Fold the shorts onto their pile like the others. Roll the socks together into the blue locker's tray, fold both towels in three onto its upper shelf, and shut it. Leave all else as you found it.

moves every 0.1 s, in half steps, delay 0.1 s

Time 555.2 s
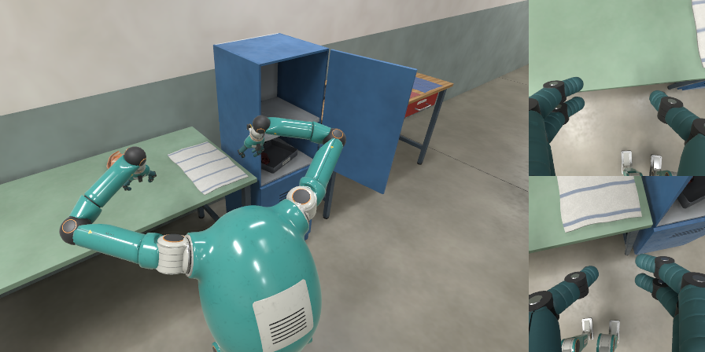C536 R482705584476587544588500548038t500472646i512527647m488527647e569667553 L372706532475584548588499547069t500544646i512457647m488457647e351690446

B503516507
B502513507
B502510506
B502508504
B501506503
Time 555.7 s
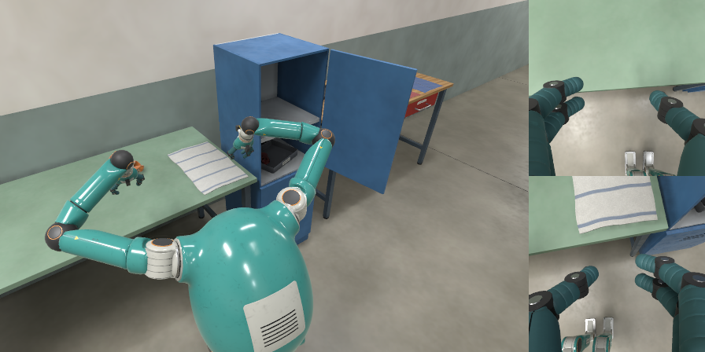C536 R471705581475587543587500550038t500472646i512527647m488527647e560667552 L364706527473584548587499549069t500544646i512457647m488457647e345690441

hold
B501502501
B507502501
B515505502
B524508504
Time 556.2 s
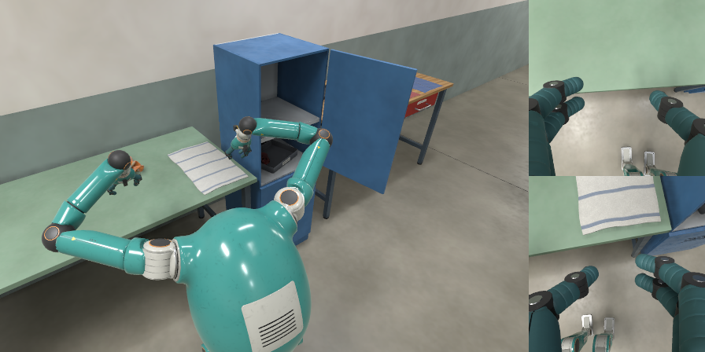C536 R467705583474586543586500551038t500472646i512527647m488527647e557667555 L360706528473584548587500550069t500544646i512457647m488457647e342690442

B533511506
B541513507
B548515508
B554517509
B558519510
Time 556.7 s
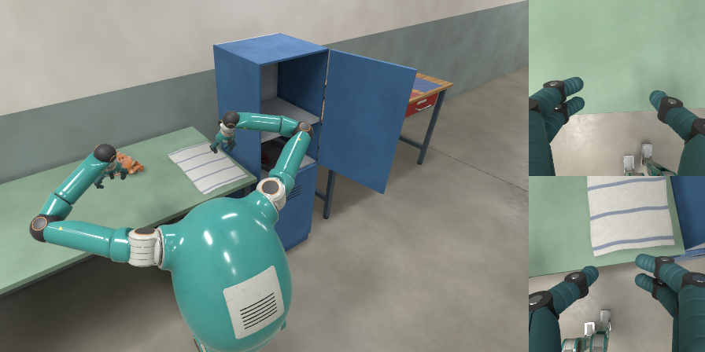C536 R446705598473586542585500553038t500472646i512527647m488527647e535667573 L340706540472584547585500552069t500544646i512457647m488457647e323690454

B562520510
B564521511
B565521511
B565521511
B564520511
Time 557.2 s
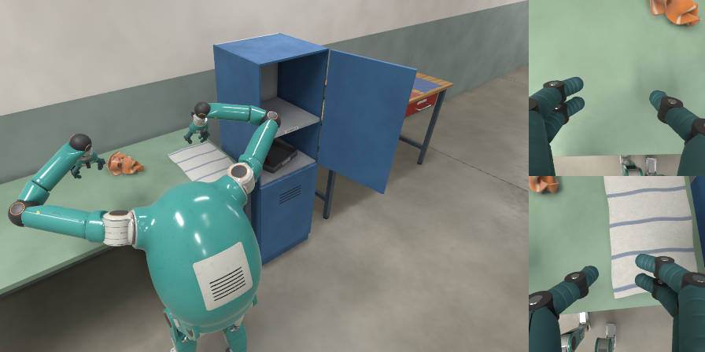C536 R412705621472587541583500556038t500472646i512527647m488527647e502667599 L308706559470584545583500556069t500544646i512457647m488457647e295690472

B562520510
B558519509
B552517509
B546514508
B539512507
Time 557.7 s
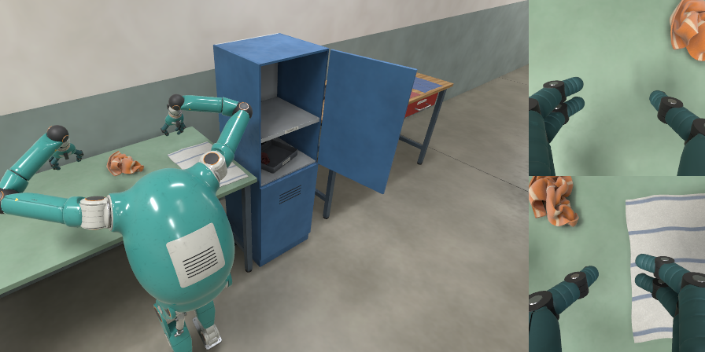C536 R381705640470587540581500559038t500472646i512527647m488527647e473667620 L280706574469584544581499559069t500544646i512457647m488457647e271690486

B532510505
B523508504
B514505503
hold
hold
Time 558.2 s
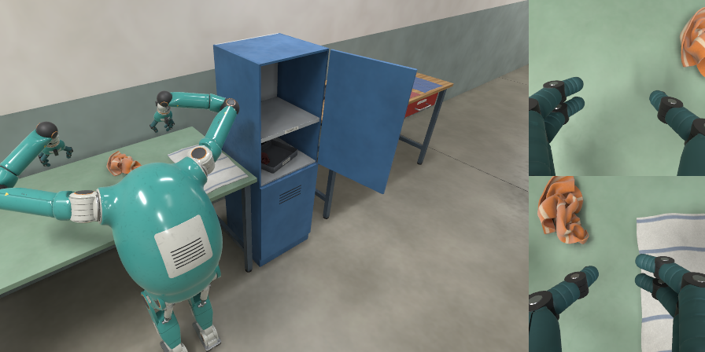C536 R370705646470587540580500560038t500472646i512527647m488527647e461667628 L269706578468584544580499560069t500544646i512457647m488457647e261690491

hold
hold
hold
R475512520505500503500t500496500i500504500m500504500 L503512534502500502500t500496500i500504500m500504500
R451522537509500507500t500489500i500511500m500511500 L510522567507500505500i500503500m500503500
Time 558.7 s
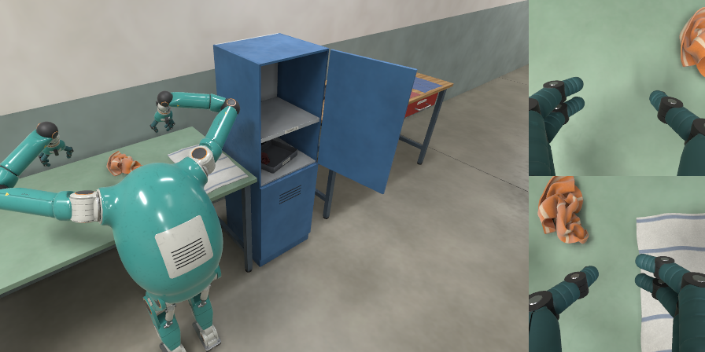C536 R368706647469586541580500560040t500471646i512528647m488528647e460668629 L270707581467583545580499560068t500543646i512458647m488458647e262691493

R440530547509500507500 L512528583509500507500t500486498i500511499m500511499
R440528547509500507500 L512526581509500507500t500497500i500503500m500503500
R442526545511500507500 L511524579509500507500t500486497i500512498m500512498
R442526545511500508500 L511524577509500507500t500505500i500497500m500497500
R442528545511500508500e455516512 L511526579509500507500
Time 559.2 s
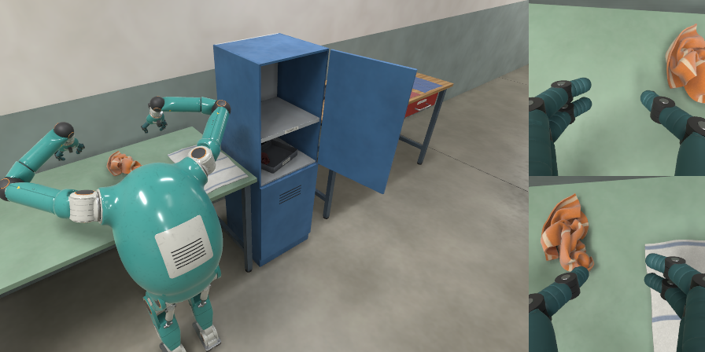C536 R350714661463579549580500560060t500461646i512538647m488538647e448672633 L273715605462577551580500560050t500533644i512467646m488466646e265697511

R442528545511500508500e457514510 L512526581509500507500t500508501m500494501
R442526545511500508500 L512526581509500505500
R440528547511500508500 L511528579509498505500
R442526547511500508500 L511526579509498507500
R445526542509500507500 L510524573509500507500
